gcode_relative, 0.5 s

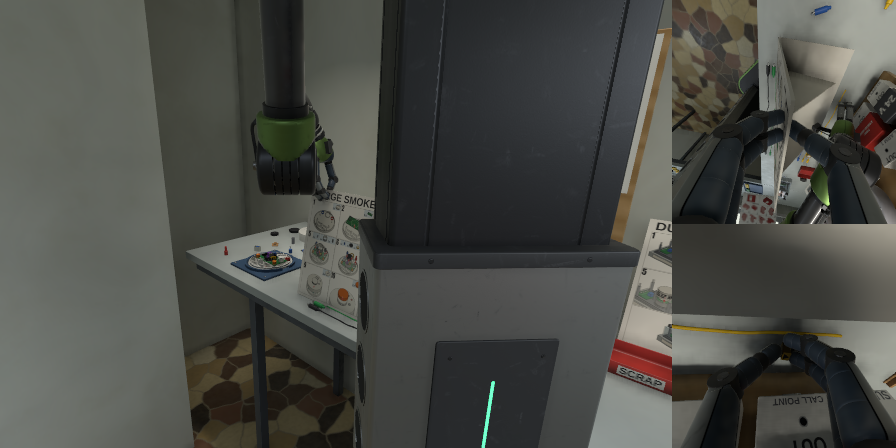R 511 -83 20, 26 -6 -96, 55 83 10, 4, tips 0 -11 146, 12 8 147, -12 12 147. L 477 149 286, -28 -13 -95, 70 -70 -12, 0, tips 0 9 144, 12 -7 146, -12 -6 146. Base. Camera -476 179 474, 96 -6 -27, -6 -100 1

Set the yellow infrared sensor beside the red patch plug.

T1 G91 G1 X-0.4 Y-0.6 Z29.9 A0.0 B0.0 C0.0 S0.0
T1 M100 (thumb) 0.0 3.8 -1.5
T1 M100 (middle) 0.0 -1.9 -0.9
T2 G91 G1 X-0.1 Y-0.1 Z0.0
